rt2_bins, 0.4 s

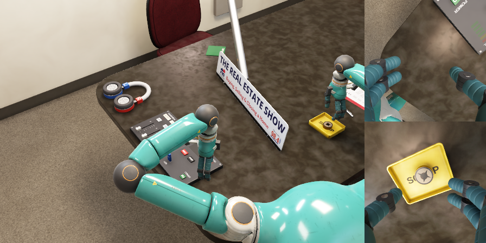R 617 -358 88, 1 0 -100, -100 0 -1, 62, tips 0 -41 145, 12 39 146, -12 39 146. L 375 244 168, 0 0 -100, 88 -47 0, 66, tips 0 42 145, 12 -41 147, -12 -41 147. Base. Camera -530 476 1215, 74 -12 -66, -21 -98 -5

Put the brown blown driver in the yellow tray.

0 90 127 159 128 128 128 126 128 128 128 128 128 128 128 128 128 128 128 128 128 128 128 121 128 128 128 128 128 128 128 128 128 128 128 128
